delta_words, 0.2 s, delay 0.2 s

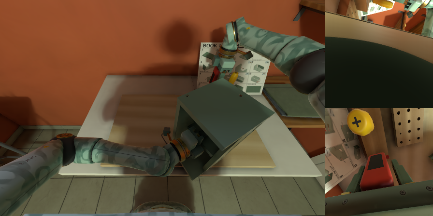R 266 374 502, -1 100 0, -2 0 -100, 58. L 171 377 216, 87 0 50, 0 -100 -1, 15. Base. Head 0 50. Camera 557, 0 77 64, 100 0 0

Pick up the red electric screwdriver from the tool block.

R up 2 near 1 tipaway 0 close 26 L down 4 near 1 tipaway 1 close 15 B500500500
